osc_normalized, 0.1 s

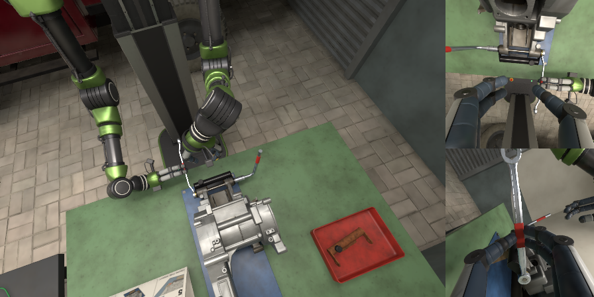R 441 -41 896, 3 100 6, 29 -7 96, 8, tips 0 -12 144, 12 13 145, -12 13 146. L 492 50 1054, 0 0 -100, -1 -100 0, 40, tips 0 29 146, 12 -28 147, -12 -28 147. Base. Camera 784 42 1682, -43 10 -90, 33 94 -5

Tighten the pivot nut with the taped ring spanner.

[-0.002, 0.003, -0.029, -0.002, -0.058, 0.000, 1.00, 0.000, 0.000, 0.000, 0.000, 0.000, 0.000, 0.000, 0.000, 0.000, 0.000, 0.000, 0.000, 0.000, 0.000, 0.000, 0.37, 0.000, 0.000, 0.000, 0.000, 0.000, 0.000, 0.000, 0.000, 0.000, 0.000, 0.000, 0.000]
